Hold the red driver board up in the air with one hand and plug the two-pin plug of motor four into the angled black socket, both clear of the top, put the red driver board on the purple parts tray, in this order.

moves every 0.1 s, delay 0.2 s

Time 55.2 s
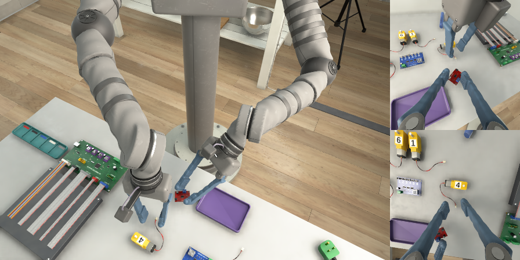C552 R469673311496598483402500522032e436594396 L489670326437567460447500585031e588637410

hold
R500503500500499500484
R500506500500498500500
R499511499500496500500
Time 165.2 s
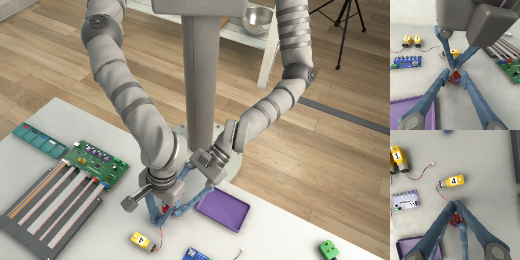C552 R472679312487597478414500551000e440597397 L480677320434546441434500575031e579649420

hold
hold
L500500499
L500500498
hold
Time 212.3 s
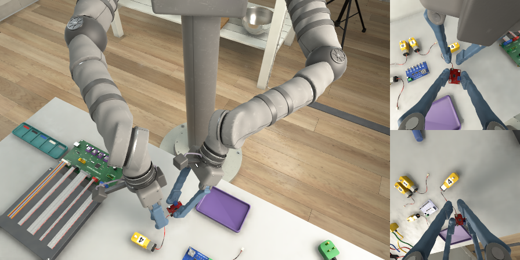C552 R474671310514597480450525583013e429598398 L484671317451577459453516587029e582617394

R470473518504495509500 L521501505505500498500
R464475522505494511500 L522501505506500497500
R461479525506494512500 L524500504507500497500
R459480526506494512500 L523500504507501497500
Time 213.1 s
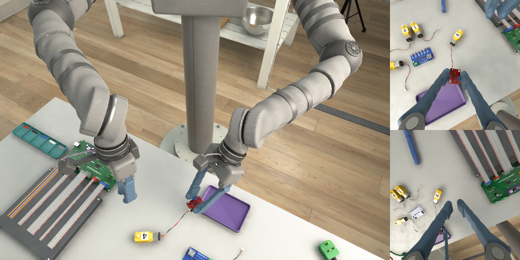C552 R452654322495599489439506579013e410583400 L498672321455584469455508589029e591612395

R493497504 L522503504508500496500
L519504504508500496500
L514504503507500496500
L508502501
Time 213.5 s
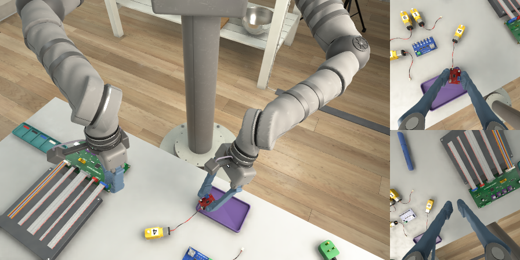C552 R447652325489599491437500578013e408581400 L505672323458587475455504589029e593610395

hold
L501500500501500499500
hold
hold
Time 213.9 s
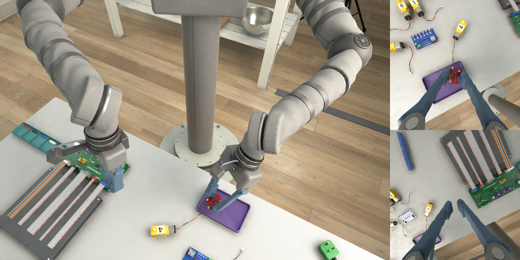C552 R447652325489599491437500578013e408581400 L508673323461590481455500589029e593608394

L501503500
L501506500
L502510500
L501512500
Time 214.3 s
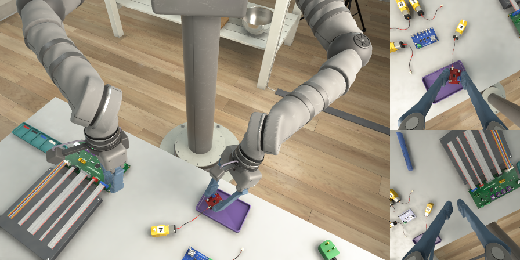C552 R447652325489599491437500578013e408581400 L509673323462590481455500589029e593608394

L501512499
L500510499
L500506499
L500504500500500500510
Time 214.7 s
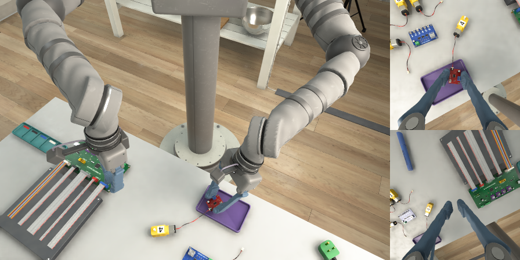C552 R447652325489599491437500578013e408581400 L509677323462590481455499590029e592609394

L500502500500500500509
hold
hold
hold
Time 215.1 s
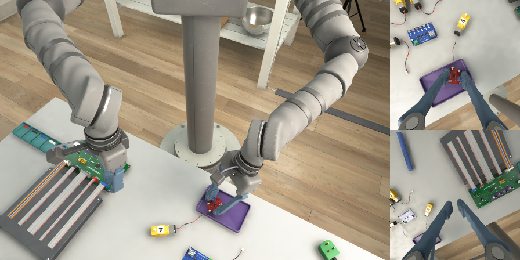C552 R447652325489599491437500578013e408581400 L509679323462590481455500590029e592610395

hold
hold
hold
L500498500
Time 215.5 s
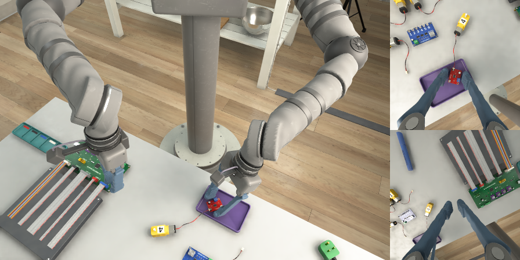C552 R447652325489599491437500578013e408581400 L509679323462590481455500590038e592610395

L500494500
L501487501
L503479502
L507469503
L512461505
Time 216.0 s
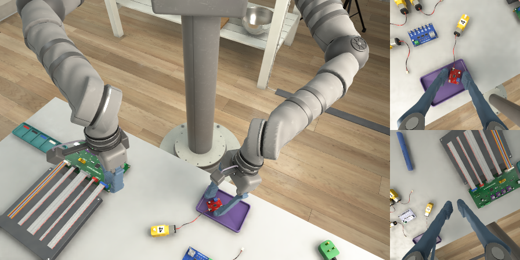C552 R447652325489599491437500578013e408581400 L509677323462590481455500589038e592609394

L516455507
L517454509500500500500
L515462508
L512473506
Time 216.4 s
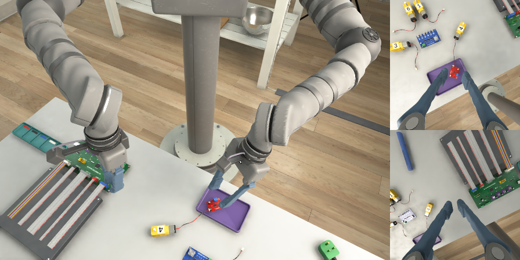C552 R447652325489599491437500578013e408581400 L513663325462590481455500589038e600601395

L507485503
hold
hold
hold
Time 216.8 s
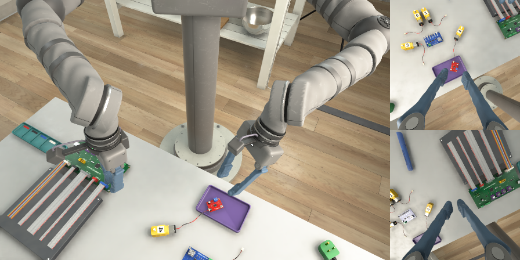C552 R447652325489599491437500578013e408581400 L517654327462590481455500589038e603598396

L500500500
hold
hold
hold
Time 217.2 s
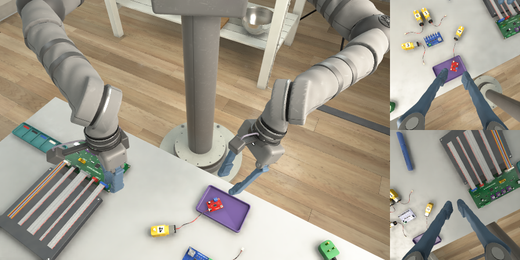C552 R447652325489599491437500578013e408581400 L517654327462590481455500589038e603598396

hold
hold
hold
hold
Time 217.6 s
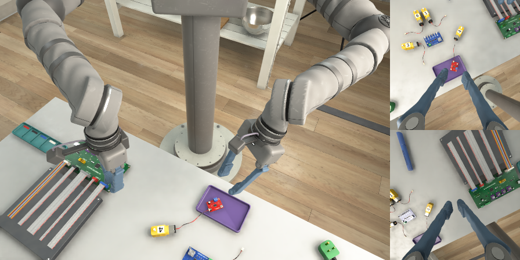C552 R447652325489599491437500578013e408581400 L517654327462590481455500589038e603598396

done
